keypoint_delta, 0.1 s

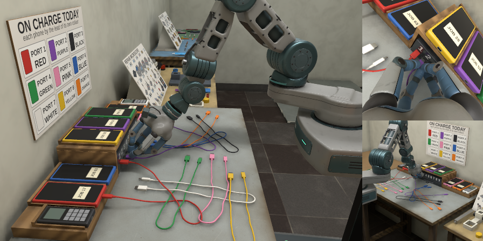R -144 481 807, -68 72 -13, -7 10 99, 12, tips 0 -20 158, 7 0 158, 0 11 159, -6 0 154. Base. Camera 530, 0 42 91, 100 0 0

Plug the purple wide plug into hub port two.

R497501502499499509500497485t500519490i475500482m500473481r518500487 B500500500
